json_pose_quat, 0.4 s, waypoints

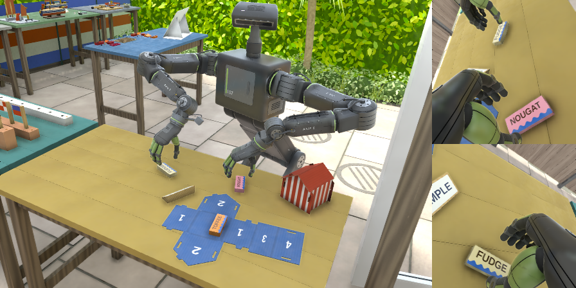R 485 -11 865, 0 1 -100, 99 -10 0, 59, tips 15 10 124, 21 84 125, 4 84 125, -12 85 122, -27 87 109. L 352 247 866, 0 0 -100, -59 80 0, 60, tips 15 -9 124, 21 -84 126, 4 -84 125, -12 -85 122, -28 -87 109. Base. Camera 1270 965 1578, -65 -60 -46, -69 72 5
{"right": {"position": [0.485, -0.011, 0.865], "rotation": [0.004, -0.742, -0.670, -0.001], "gripper": 0.059, "thumb": [0.015, 0.010, 0.124], "index": [0.021, 0.084, 0.125], "middle": [0.004, 0.084, 0.125], "ring": [-0.012, 0.085, 0.122], "little": [-0.027, 0.087, 0.109]}, "left": {"position": [0.352, 0.247, 0.866], "rotation": [0.003, -0.313, 0.950, 0.001], "gripper": 0.060, "thumb": [0.015, -0.009, 0.124], "index": [0.021, -0.084, 0.126], "middle": [0.004, -0.084, 0.125], "ring": [-0.012, -0.085, 0.122], "little": [-0.028, -0.087, 0.109]}, "base": [0.000, 0.000, 0.000]}

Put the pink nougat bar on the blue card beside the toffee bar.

{"right": {"position": [0.485, -0.010, 0.864], "gripper": 0.060, "thumb": [0.015, 0.009, 0.124], "middle": [0.004, 0.085, 0.125]}, "left": {"position": [0.335, 0.239, 0.868], "rotation": [-0.002, -0.319, 0.948, 0.001], "gripper": 0.061, "thumb": [0.015, -0.008, 0.124], "index": [0.021, -0.085, 0.126], "middle": [0.004, -0.085, 0.125]}}
